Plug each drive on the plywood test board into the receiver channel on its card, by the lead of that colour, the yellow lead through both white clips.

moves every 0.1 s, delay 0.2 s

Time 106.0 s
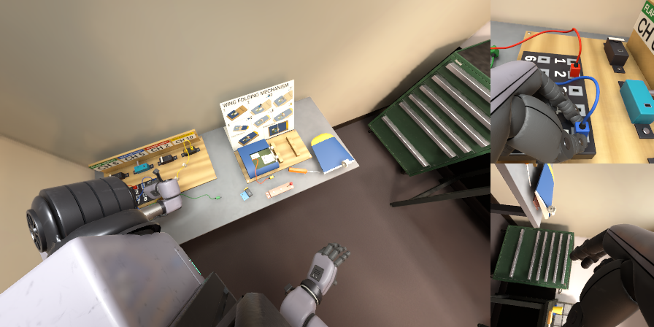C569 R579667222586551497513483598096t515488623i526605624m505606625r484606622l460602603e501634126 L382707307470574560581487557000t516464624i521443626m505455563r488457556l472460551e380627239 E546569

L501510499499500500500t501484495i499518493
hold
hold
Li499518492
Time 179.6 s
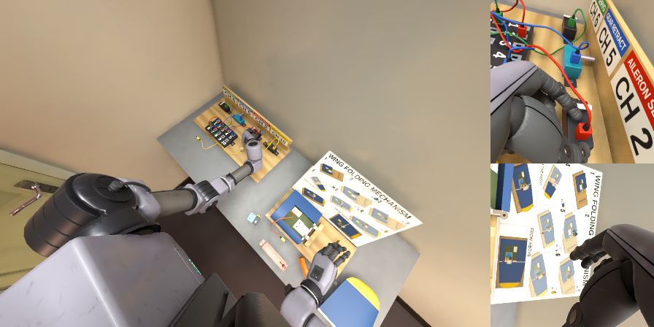C569 R579668220586551497514483597096t515488623i526605624m505606625r484606622l460602603e501635124 L515705376552566554581482444014t515474624i522433626m505457574r489460566l473462559e462649275 E546569

L476472495500510514500
L471471497500513520500
L468472498500516523500
L467476498500517524500
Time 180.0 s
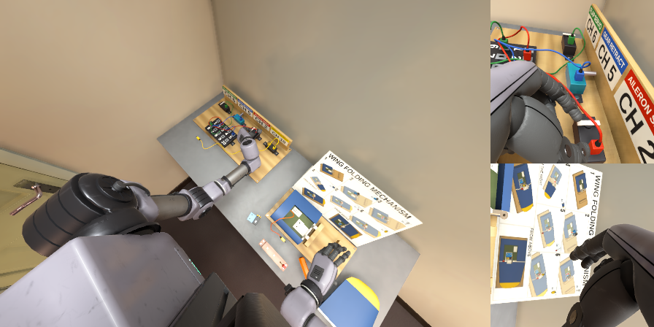C569 R579668220586551497514483597096t515488623i526605624m505606625r484606622l460602603e501635124 L507696374547573549577493436014t515474624i522434626m505457574r489460566l473462559e453652270 E546569

L467483498501517525500
L468489498501517525500
L468494498500517525500
L468497498500516524500
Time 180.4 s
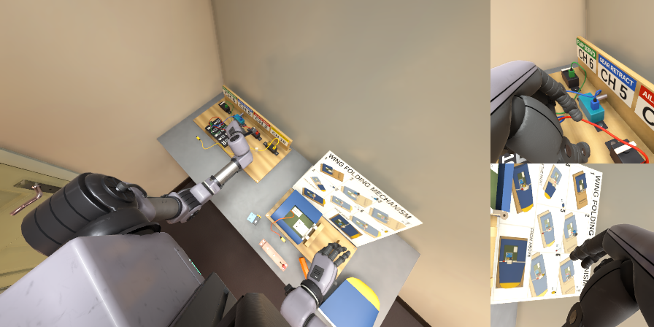C569 R579668220586551497514483597096t515488623i526605624m505606625r484606622l460602603e501635124 L493687372530587540557517420014t515474624i522434626m505457574r489460566l473462559e441653268 E546569

L469499498500516524500
L468500497500517525500
L468501497500517524500
L468501497500517524500
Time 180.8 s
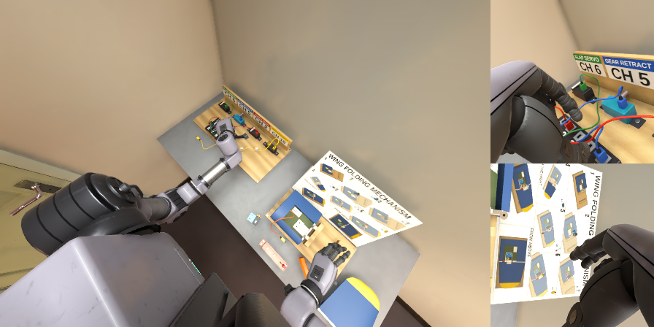C569 R579668220586551497514483597096t515488623i526605624m505606625r484606622l460602603e501635124 L477686371504594535524533409014t515474624i522434626m505457574r489460566l473462559e429653268 E546569

L467501497501517525500
L468501497501517525500
L468506496500517524500
L467513496500517524500
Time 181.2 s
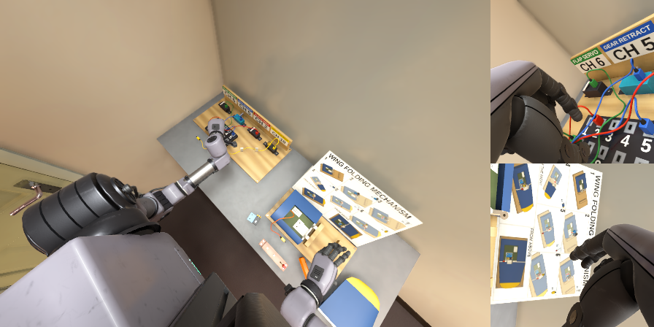C569 R579668220586551497514483597096t515488623i526605624m505606625r484606622l460602603e501635124 L463687370480590538489536408014t515474624i522434626m505457574r489460566l473462559e415650268 E546569

L467522496500516524500
L468529496500516524500
L469533496500516524500
L470533496500515522500
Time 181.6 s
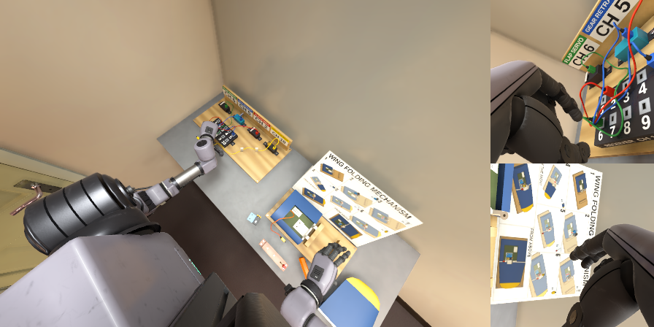C569 R579668220586551497514483597096t515488623i526605624m505606625r484606622l460602603e501635124 L450693369462582544460528413014t515474624i522434626m505457574r489460566l473462559e404646267 E546569

L475527497500513518500
L483518498500509511500
L491510498500505506500
L497504499
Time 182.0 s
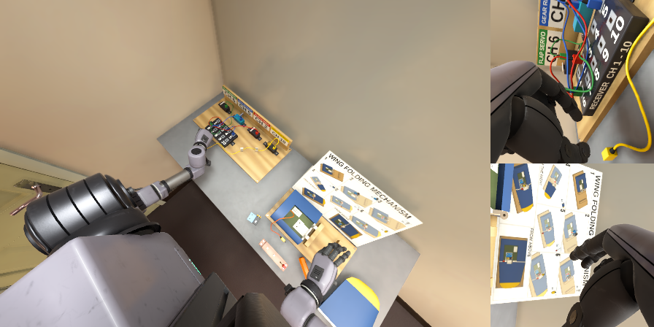C569 R579668220586551497514483597096t515488623i526605624m505606625r484606622l460602603e501635124 L438705368450568554436512424014t515474624i522434626m505457574r489460566l473462559e399643266 E546569

hold
hold
L500500500
L499501502
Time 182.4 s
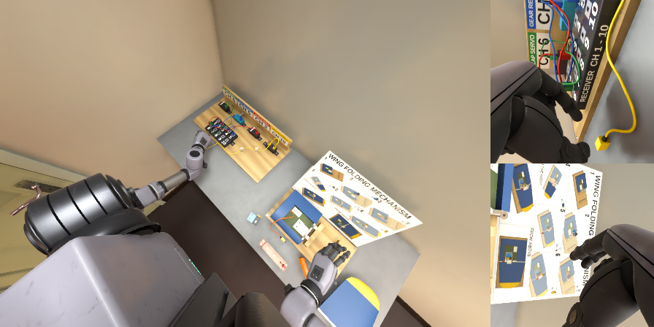C569 R579668220586551497514483597096t515488623i526605624m505606625r484606622l460602603e501635124 L437706367449567554434511425014t515474624i522434626m505457574r489460566l473462559e399643266 E546569

L497502504500499500500
L493505508500498500500
L489510512500497500500
L487515514500496500500
L488517514500496500500
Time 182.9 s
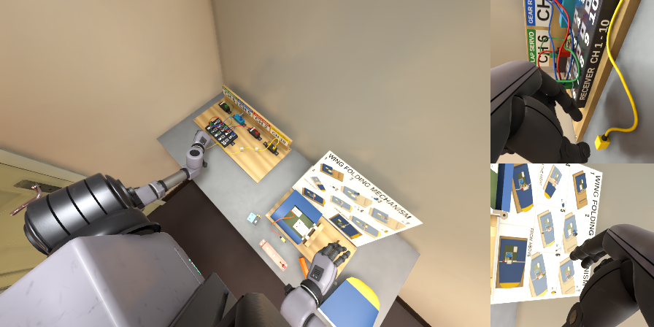C569 R579668220586551497514483597096t515488623i526605624m505606625r484606622l460602603e501635124 L434708370448567553436511424014t515474624i522434626m505457574r489460566l473462559e399643269 E546569

L490516511
L493513507500499500500
L497509503
L500505501
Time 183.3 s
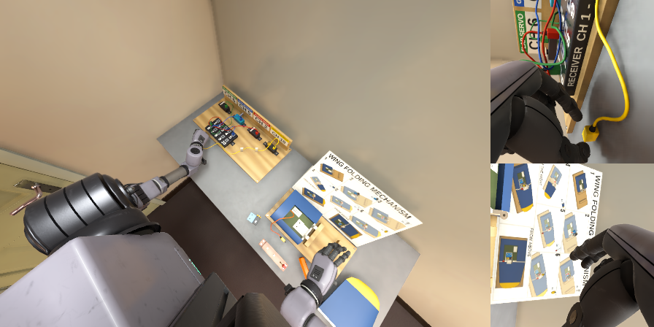C569 R579668220586551497514483597096t515488623i526605624m505606625r484606622l460602603e501635124 L430714375446567551439511421014t515474624i522434626m505457574r489460566l473462559e403644273 E546569

hold
hold
hold
Lt500498501i499505500
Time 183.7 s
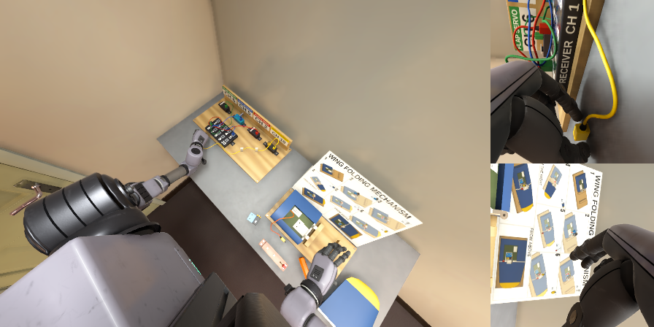C569 R579668220586551497514483597096t515488623i526605624m505606625r484606622l460602603e501635124 L430716375446567551439511421014t515474624i522434626m505457574r489460566l473462559e404644273 E546569

Lt500496501i499506500
Lt500496500i499507499
Lt500494500i499507500
Lt500494500i499506500
Lt500495500i499506500
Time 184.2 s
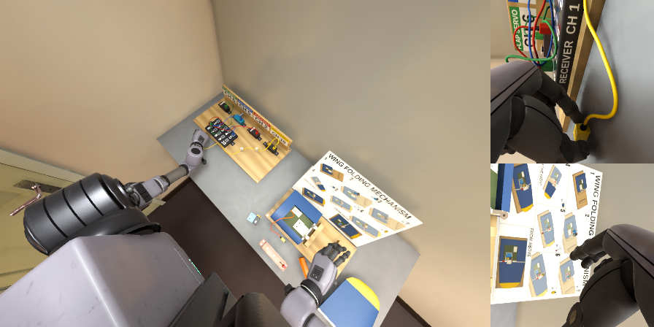C569 R579668220586551497514483597096t515488623i526605624m505606625r484606622l460602603e501635124 L430716375446567551439511421006t515469625i522440626m505457574r489460566l473462559e404644273 E546569

Lt500495500i499508499
Lt501496499i500507498
Lt501490497i499513495m500500498r500500498l500500498
Lt502483494i498518492m500500497r500500497
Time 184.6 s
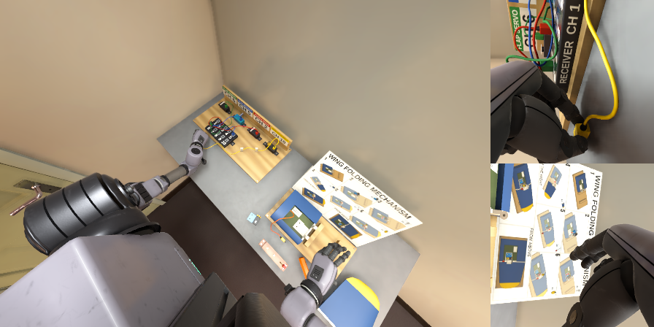C569 R579668220586551497514483597096t515488623i526605624m505606625r484606622l460602603e501635124 L430715375446567551439511421001t514466625i521443627m505457574r489460566l473462559e404644273 E546569

Lt503481493i499518491m500500497l500500497
Lt504481493i498519492m500500497r500500497
Lm500500497r500500497l500500498
Lm500500497l500500498
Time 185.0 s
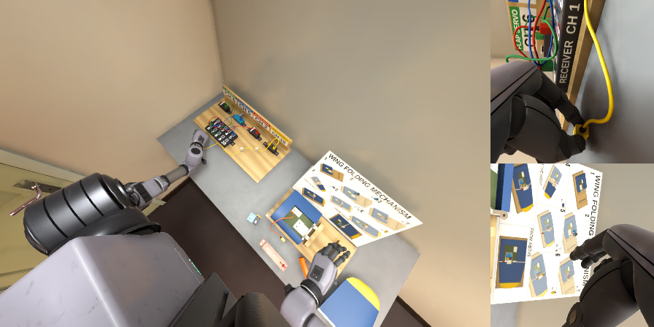C569 R579668220586551497514483597096t515488623i526605624m505606625r484606622l460602603e501635124 L430716375446567551439511421000t512464624i521445626m505456571r489460563l473462557e404644273 E546569

Lt506482494i498520491m500500497r500500497l500500498
L500499500
L500495500m500500497r500499497l500499498
L501488500500498498500t507485495i499517493m500500497l500499498
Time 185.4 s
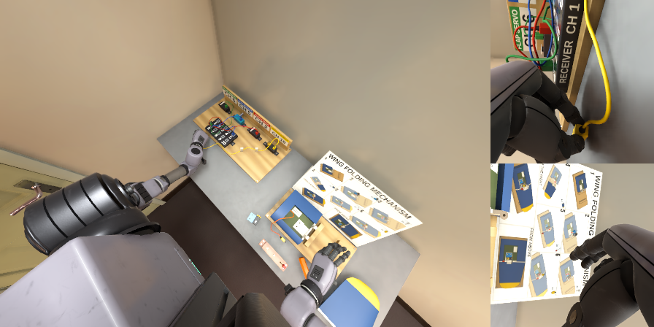C569 R579668220586551497514483597096t515488623i526605624m505606625r484606622l460602603e501635124 L430715375446567551439511421000t512464624i521445626m505456567r489460559l473462554e403644273 E546569

L503482500500495494500t506490497i499512495m500500497r500499498l500499498
L507479499501490489500t506492498i499510496m500499498r500499499
L511481498501486484500r500498499l500499499
L514483497501482480500t504489497i499511496
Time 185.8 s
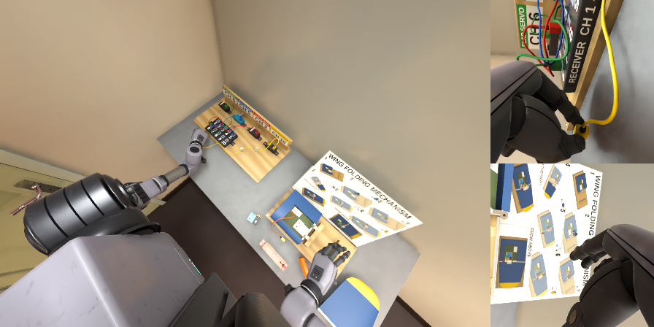C569 R579668220586551497514483597096t515488623i526605624m505606625r484606622l460602603e501635124 L431709375448571548446516417000t514465625i521445626m505456564r488459557l473461552e401643272 E546569

L515484497502481478500t503489497i499510496l500499499
L515485497502480477500
L515486496502480476500
L515487496502480476500
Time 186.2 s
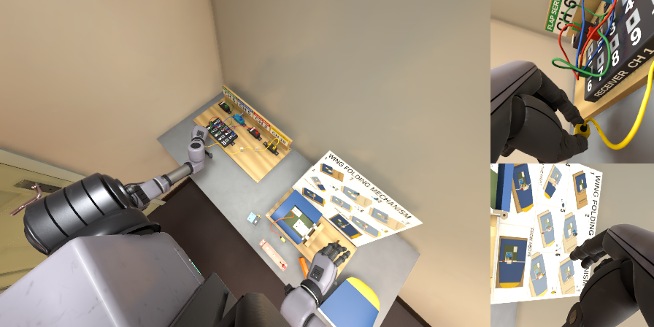C569 R579668220586551497514483597096t515488623i526605624m505606625r484606622l460602603e501635124 L437703373461584537476530408001t515466625i521444626m505455563r488457556l472460551e403644271 E546569

L514489497502480477500
L514491497501480477500
L514492496501481477500
L514492495501481477500
